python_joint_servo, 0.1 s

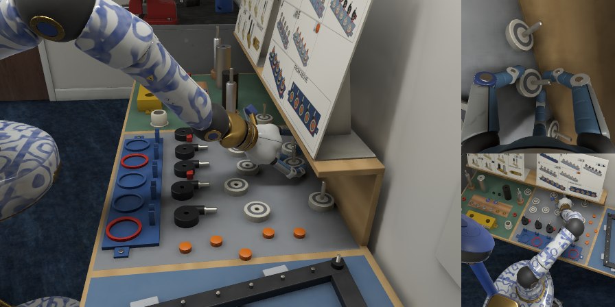R joints 32 63 38 97 -17 -20 30, 741 44 31, 79 31 -53, 57 -70 43, 39, tips 0 -33 146, 15 8 141, -25 21 146. Torso joints 503. Base. Camera 490 -719 479, 12 86 -49, 99 -13 1
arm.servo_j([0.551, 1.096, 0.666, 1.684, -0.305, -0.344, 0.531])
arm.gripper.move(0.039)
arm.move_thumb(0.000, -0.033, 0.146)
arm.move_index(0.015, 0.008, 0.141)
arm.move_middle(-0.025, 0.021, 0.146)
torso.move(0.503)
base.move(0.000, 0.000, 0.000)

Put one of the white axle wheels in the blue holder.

arm.servo_j([0.553, 1.097, 0.667, 1.684, -0.306, -0.342, 0.532])
arm.gripper.move(0.023)
arm.move_thumb(0.000, -0.020, 0.142)
arm.move_index(0.014, 0.008, 0.141)
arm.move_middle(-0.016, 0.004, 0.140)
